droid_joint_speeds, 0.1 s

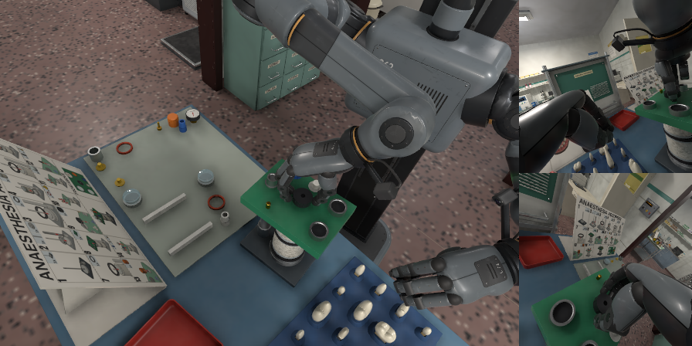R joints 112 42 -86 110 98 -112 153, 504 -30 232, 1 0 -100, 38 -92 0, 34, tips 16 20 123, 26 71 124, 6 70 125, -14 43 57. L joints 11 43 7 135 66 -68 22, 530 177 236, 23 -53 -82, -84 32 -44, 0, tips 16 -38 123, 24 -49 124, 6 -50 124, -13 -51 121. Torso joints 610. Base. Camera 849 101 723, -53 -35 -77, -63 78 7

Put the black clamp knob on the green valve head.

[0.38, 0.65, -0.43, 0.92, -0.63, 1.10, -1.38, 0.50, 0.010, -0.004, 0.000, 0.000, 0.000, 0.000, 0.000, 0.000, 0.000, 0.000, 0.000, 0.020, 0.02, 0.01, -0.02, 0.03, -0.03, -0.01, 0.05, 1.00, 0.000, 0.000, 0.000, 0.000, 0.000, 0.000, 0.000, 0.000, 0.000, 0.000, 0.000, 0.000, -0.004, 0.000, 0.000, 0.00]
